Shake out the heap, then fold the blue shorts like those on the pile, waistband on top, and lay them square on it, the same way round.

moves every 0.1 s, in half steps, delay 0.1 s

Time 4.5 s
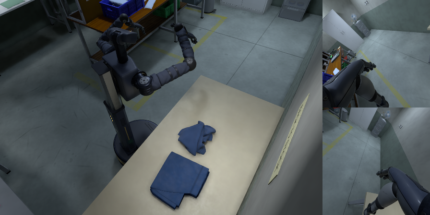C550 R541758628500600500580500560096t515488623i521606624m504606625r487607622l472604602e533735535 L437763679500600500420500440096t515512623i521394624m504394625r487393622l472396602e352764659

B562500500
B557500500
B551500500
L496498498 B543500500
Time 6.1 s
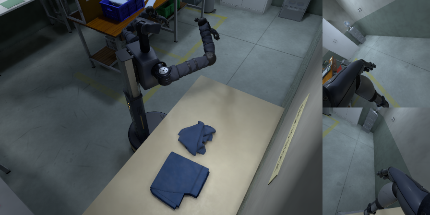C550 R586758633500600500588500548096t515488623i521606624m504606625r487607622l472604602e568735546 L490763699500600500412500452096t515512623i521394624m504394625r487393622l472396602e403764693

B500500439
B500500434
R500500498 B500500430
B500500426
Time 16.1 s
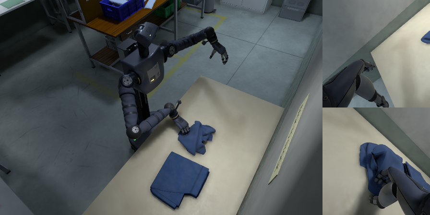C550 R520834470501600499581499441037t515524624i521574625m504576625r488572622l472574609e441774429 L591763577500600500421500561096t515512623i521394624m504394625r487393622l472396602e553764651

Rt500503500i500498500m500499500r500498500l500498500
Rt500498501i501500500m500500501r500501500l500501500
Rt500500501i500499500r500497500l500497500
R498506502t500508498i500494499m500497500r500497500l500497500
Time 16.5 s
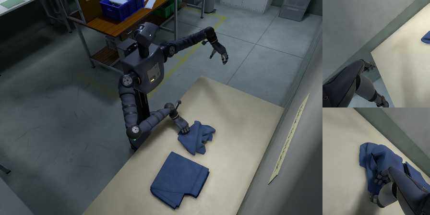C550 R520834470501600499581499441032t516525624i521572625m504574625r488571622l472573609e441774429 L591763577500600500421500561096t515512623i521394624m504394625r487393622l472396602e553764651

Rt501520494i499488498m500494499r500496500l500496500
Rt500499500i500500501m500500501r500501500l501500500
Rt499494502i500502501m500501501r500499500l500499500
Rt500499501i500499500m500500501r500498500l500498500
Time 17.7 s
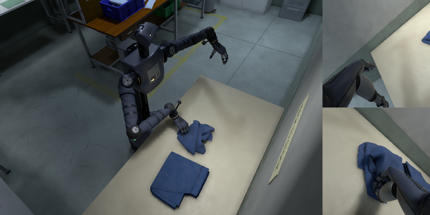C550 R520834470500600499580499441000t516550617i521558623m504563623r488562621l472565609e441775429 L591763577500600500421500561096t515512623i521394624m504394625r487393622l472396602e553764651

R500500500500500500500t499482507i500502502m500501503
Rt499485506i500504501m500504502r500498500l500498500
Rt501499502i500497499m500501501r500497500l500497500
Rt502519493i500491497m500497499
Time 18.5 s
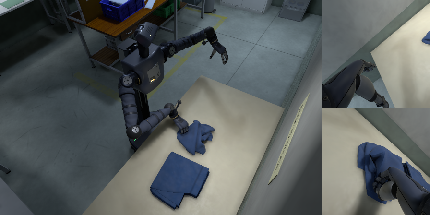C550 R520834470500600499580499441000t515551619i522558624m504557623r488558621l472560609e441775429 L591763577500600500421500561096t515512623i521394624m504394625r487393622l472396602e553764651

Ri499504502m500504503
Rt500492502r500502501
Rt500497500m500503501
Ri500503501m500503501r499500500
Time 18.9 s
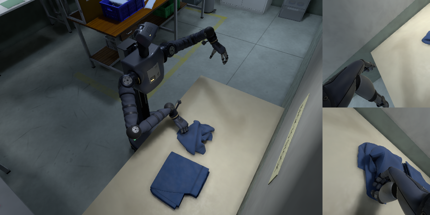C550 R520834470501600499580499441010t515534624i521559625m504559625r488561621l472563609e441774429 L591763577500600500421500561096t515512623i521394624m504394625r487393622l472396602e553764651

Rt500506500i500496500m500496500r500495500l501495500
Rt500505500i500494500
Ri500494500m500495500r500495500l500495500
Rt500505500i500493499m500495500r500494500l500495500
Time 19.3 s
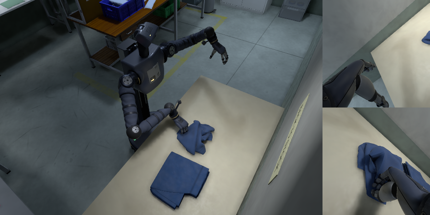C550 R520834470501600499580499441004t515537625i521556626m504556625r488557622l473558609e441774429 L591763577500600500421500561096t515512623i521394624m504394625r487393622l472396602e553764651

Ri500492499m500495500r500494500l500495500
Rt500506500i500492498m500495500r500494500l500495500
Rt500508499i500497499m500495500r500494500l500495500
Rt500509499m500495500l500496500
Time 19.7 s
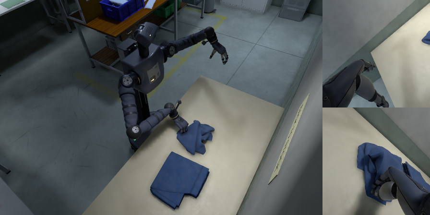C550 R520834470501600499580499441000t515538626i521553626m504550626r487551622l472552609e441774429 L591763577500600500421500561096t515512623i521394624m504394625r487393622l472396602e553764651

Rt501512496i499492498m500498499
Rt502524490i499484494m500496497
Rt504535484i498477490m501491495
Rt504533484i497478490m501490495
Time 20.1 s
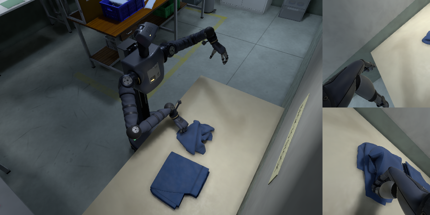C550 R520834469501600499580499441000t515546624i522551626m504548625r487547622l472549609e441774429 L591763577500600500421500561096t515512623i521394624m504394625r487393622l472396602e553764651

hold
Rm501490495
Rt506530484
hold
R498500502
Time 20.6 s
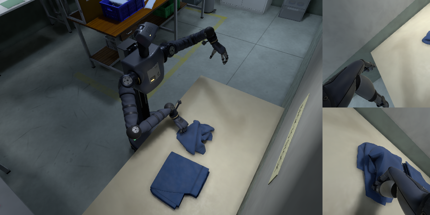C550 R520834470501600499580499441000t513549623i522550626m502547625r487547622l472549609e441774429 L591763577500600500421500561096t515512623i521394624m504394625r487393622l472396602e553764651

R498494502
R500486500
R502476500
R504470502
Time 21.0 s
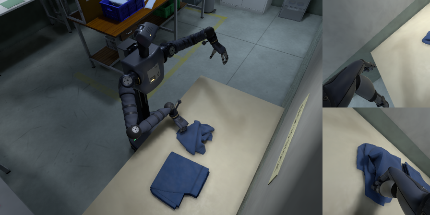C550 R520832470500600499580499441000t513549623i522550626m502547625r487547622l472549609e441774429 L591763577500600500421500561096t515512623i521394624m504394625r487393622l472396602e553764651

R510462505
R515454509
R521448512
R527444514t502495501i499500500m502503500r500504500l500503500
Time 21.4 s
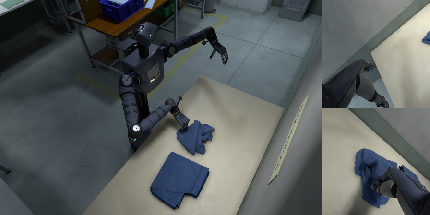C550 R522823471500600499580499441000t513549623i522550626m502547625r487547622l472549609e444770428 L591763577500600500421500561096t515512623i521394624m504394625r487393622l472396602e553764651

R527444514t501493500i500501500l500504500
R525448512t501494500m501503500
R521456510i500499500
R515466509t500499500
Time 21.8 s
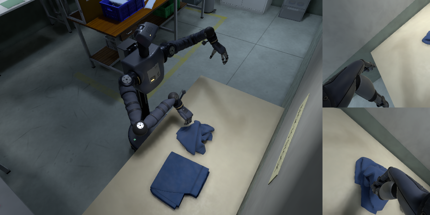C550 R528811474500600499580499441000t514544623i522550626m504549625r487551622l472553609e452765429 L591763577500600500421500561096t515512623i521394624m504394625r487393622l472396602e553764651

R508482505t500501499i501500500
Rt500502499
hold
Rt500503499m500499500
Ri499500500
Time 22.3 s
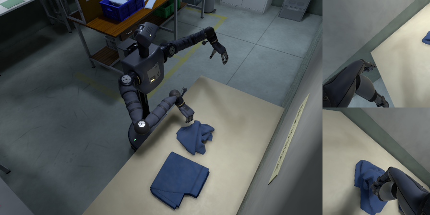C550 R530807475500600499580499441000t513543623i523550625m503550626r487551622l472553609e455763430 L591763577500600500421500561096t515512623i521394624m504394625r487393622l472396602e553764651

hold
Rt500502499
hold
R500500500
hold
Ri501500500
R498502496t501500500i501501500m500501500r500502500l500502500
R495504492t500497500i500503500m500503500r500503500l500503500
R489506487t500486501i501512501m500514502r500510500l500508500
R487506483t500495500i501511502m500504500r500503500l500503500
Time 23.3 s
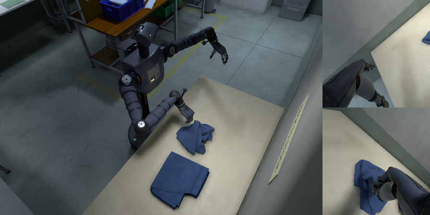C550 R529808474500600499580499441000t513542623i523549625m503551626r487553622l472555609e454763429 L591763577500600500421500561096t515512623i521394624m504394625r487393622l472396602e553764651

R488508481t501490500i500512500m500509499r500508499l500507500
R488508479t501498500i499504499m500501498r500503500l501504500
R488510479t501490501i499509499m500510500r500508500l499511500
R486510481t501496500i499503499m501503500r500504500l500505500
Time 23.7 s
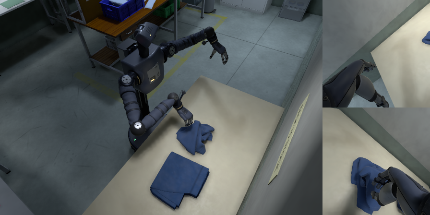C550 R526810470500600499580499441015t514532623i523562626m503561625r487561621l472562609e448764428 L591763577500600500421500561096t515512623i521394624m504394625r487393622l472396602e553764651

R487510483502500500500t501490500i499510499m501510500r500509500l500510500
R489512485t501498501i499501500m500502500r500504500l501503500
R493520487t501491501i499509500m500510500r500511500l501510500
R495526492t500497501i500503500m500504500r500505500l500504500
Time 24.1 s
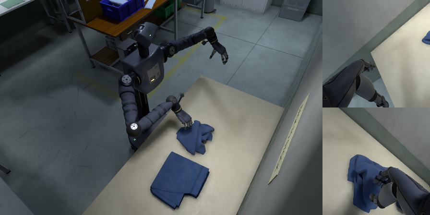C550 R524812466500600500580500441031t515524624i521570625m504569625r487569622l472572609e443764426 L591763577500600500421500561096t515512623i521394624m504394625r487393622l472396602e553764651

R497532494t500490500i500510500m500511500r500511500l500509500
R496536496t500498500i500501500m500501500r500501500l500501500
R496536496t500492500i500508500m500508500r500508500l501506500
R496534496t500498500i500501500m500501500r500501500l500502500
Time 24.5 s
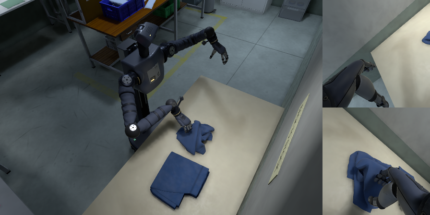C550 R523818465500600500580500441045t515517625i521577626m504578626r487578622l472579610e441767427 L591763577500600500421500561096t515512623i521394624m504394625r487393622l472396602e553764651

R496530496t500492500i500508500m500507500r500507500l500508500
R498524496i500505500r500505500
R498514500
R498504500
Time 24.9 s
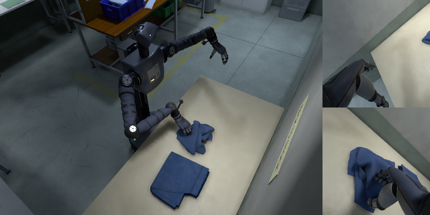C550 R522826463500600500580500441059t515510625i521584626m504584626r487584622l472587610e439770427 L591763577500600500421500561096t515512623i521394624m504394625r487393622l472396602e553764651

hold
hold
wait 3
R500504500
R500510500i499501500
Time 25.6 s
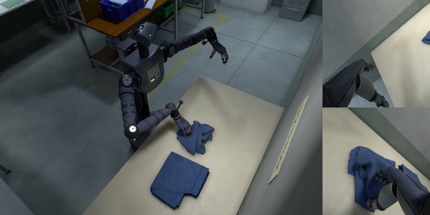C550 R522826463500600500580500441062t515508625i521585626m504585626r487586622l472588610e439770427 L591763577500600500421500561096t515512623i521394624m504394625r487393622l472396602e553764651

R500512500
R500512500
R500512500
R500512500
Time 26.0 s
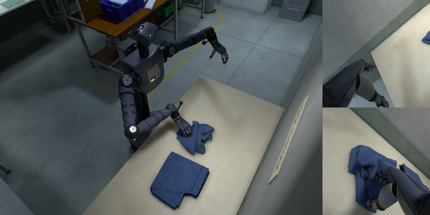C550 R522829464500600500581500441062t515508625i520586626m504585626r487586622l472588610e439771427 L591763577500600500421500561096t515512623i521394624m504394625r487393622l472396602e553764651

R500512500
R500512500i501500500
R498512500i501500499m500501500
R498512500
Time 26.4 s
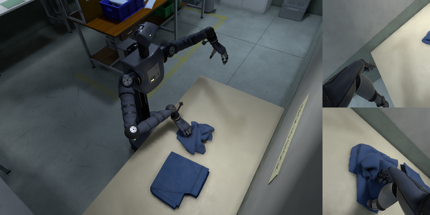C550 R522831464500600500580500441062t515508625i521586626m504585626r487586622l472588610e439772428 L591763577500600500421500561096t515512623i521394624m504394625r487393622l472396602e553764651

R500514500500500502500
R500516500
R498516500
R498518500
